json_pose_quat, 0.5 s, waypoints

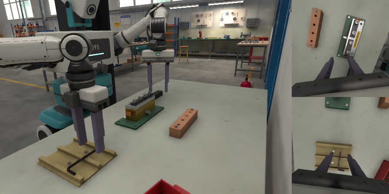R 443 -327 849, 0 0 -100, 100 -2 0, 60. L 433 73 899, 0 -1 -100, -91 -41 0, 56. Base. Camera 819 -623 1137, -52 79 -33, 84 54 -3
{"right": {"position": [0.443, -0.327, 0.849], "rotation": [0.000, -0.716, -0.699, -0.001], "gripper": 0.060}, "left": {"position": [0.433, 0.073, 0.899], "rotation": [0.003, 0.839, -0.544, 0.002], "gripper": 0.056}, "base": [0.000, 0.000, 0.000]}

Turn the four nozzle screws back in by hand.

{"right": {"position": [0.442, -0.327, 0.850], "rotation": [0.000, -0.717, -0.697, -0.001]}, "left": {"position": [0.426, 0.074, 0.899], "rotation": [0.002, 0.852, -0.523, 0.003]}}
